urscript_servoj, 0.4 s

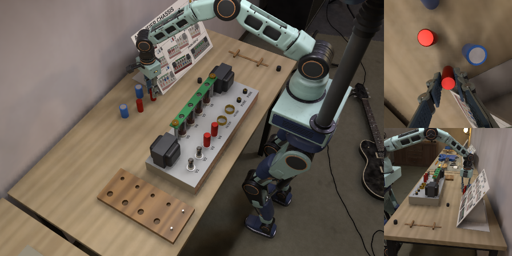R joints -7 63 20 65 -22 56 -44, 635 187 875, 0 0 -100, 95 -30 0, 26. Torso joints 416. Base. Camera -101 1049 2040, 32 -52 -79, -85 -52 0
servoj([-0.1182, 1.0943, 0.3479, 1.1368, -0.3757, 0.9745, -0.7610])
rq_move(206)
set_torso([0.416])
set_base([0.000, 0.000, 0.0000])

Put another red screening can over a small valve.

servoj([-0.1548, 0.9375, 0.3572, 1.3425, -0.3596, 0.9297, -0.6687])
rq_move(221)
